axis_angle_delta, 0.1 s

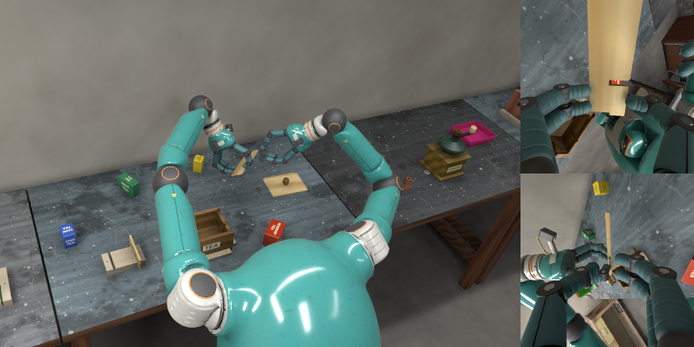R 498 -181 264, 44 61 -67, -52 -44 -74, 20, tips 0 -19 145, 12 18 146, -12 18 146. L 518 -99 197, -46 -41 -79, -60 -51 61, 40, tips 0 30 130, 12 -26 131, -12 -26 131. Base. Camera -531 525 1227, 63 -43 -65, -46 -88 12

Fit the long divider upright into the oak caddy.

right position: 0.8 1.0 -1.2; rotation: -0.68 0.12 0.73 0.7; gripper: 2.1; thumb: 0.0 0.0 0.0; index: 0.0 0.0 0.0; middle: 0.0 0.0 0.0
left position: 0.0 0.0 0.0; gripper: 2.5; thumb: 0.0 -0.3 -0.1; index: 0.0 0.2 0.0; middle: 0.0 0.3 -0.1
